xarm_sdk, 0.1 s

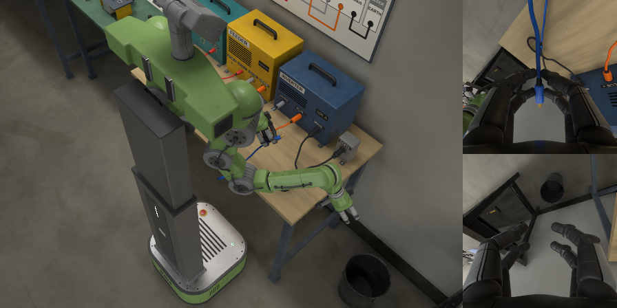R 333 -549 970, 29 -40 -87, 47 85 -23, 36, tips 18 -26 147, 18 26 146, -18 26 146, -18 -26 146. L 304 -153 1066, 27 -43 -86, 67 73 -15, 3, tips 18 7 147, 18 -12 147, -18 -13 146, -18 13 146. Base. Camera -492 -783 2337, 40 43 -81, 75 -66 1
right.set_servo_cartesian([333.1, -549.0, 970.1, -165.0, 25.8, 157.6])
right.set_gripper_position(246)
right.move_thumb(18.2, -26.1, 146.7)
right.move_index(18.4, 26.3, 146.5)
right.move_middle(-18.4, 26.2, 146.2)
right.move_ring(-18.4, -26.0, 146.4)
left.set_servo_cartesian([303.8, -152.8, 1065.6, -170.3, 28.9, 141.9])
left.set_gripper_position(20)
left.move_thumb(18.0, 7.3, 147.4)
left.move_index(18.4, -11.6, 146.9)
left.move_middle(-18.4, -13.0, 145.8)
left.move_ring(-18.4, 12.7, 145.7)
base.move(0.0, 0.0, 0.0)

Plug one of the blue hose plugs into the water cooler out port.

right.set_servo_cartesian([333.2, -548.9, 970.1, -165.0, 25.8, 157.6])
right.set_gripper_position(245)
right.move_thumb(18.2, -26.7, 146.2)
right.move_index(18.4, 26.6, 146.1)
right.move_middle(-18.4, 26.4, 146.1)
right.move_ring(-18.4, -26.4, 146.1)
left.set_servo_cartesian([308.4, -147.8, 1069.2, -164.2, 25.8, 156.8])
left.set_gripper_position(0)
left.move_thumb(18.3, -26.5, 124.5)
left.move_index(18.4, 33.4, 113.5)
left.move_middle(-18.4, 28.8, 117.2)
left.move_ring(-18.4, -28.7, 117.3)
base.move(0.1, 0.0, 0.0)
